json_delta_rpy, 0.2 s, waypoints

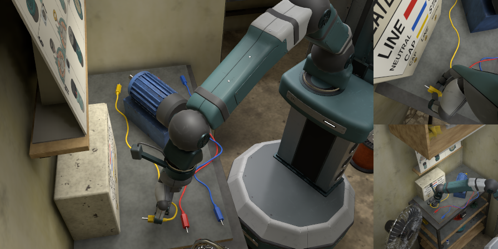R 748 59 51, 68 40 -62, -41 -49 -77, 0, tips 17 35 106, 19 56 107, 6 45 63. Base. Camera 948 383 781, -44 -50 -74, -75 66 0

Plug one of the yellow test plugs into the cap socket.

{"arm": {"position": {"x": -0.4, "y": -2.5, "z": -0.2}, "rotation": {"roll": -0.2, "pitch": 0.9, "yaw": 0.3}, "thumb": {"thumb_x": 4.7, "thumb_y": 26.0, "thumb_z": -18.1}, "index": {"index_x": 5.9, "index_y": -24.9, "index_z": -19.2}, "middle": {"middle_x": 0.0, "middle_y": -0.1, "middle_z": 0.3}}}
